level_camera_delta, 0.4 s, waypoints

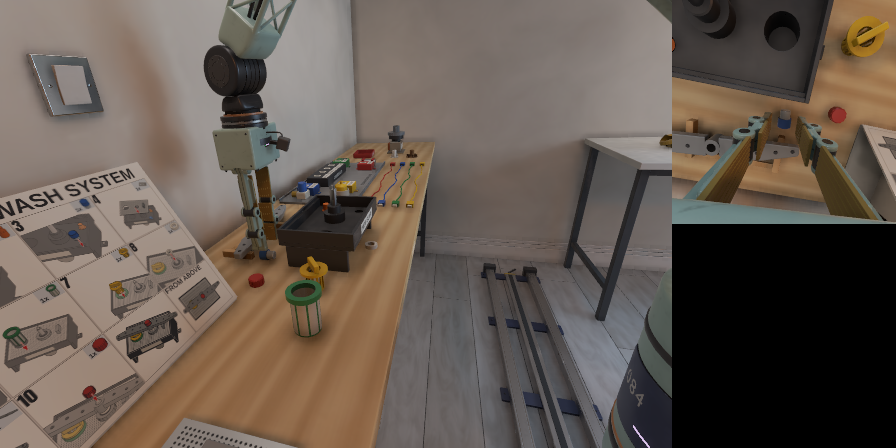R -184 298 676, 0 100 0, -25 0 -97, 43. Base. Camera 1162, -3 39 92, 100 7 0

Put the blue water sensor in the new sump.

R501537499500497500500 B500500500
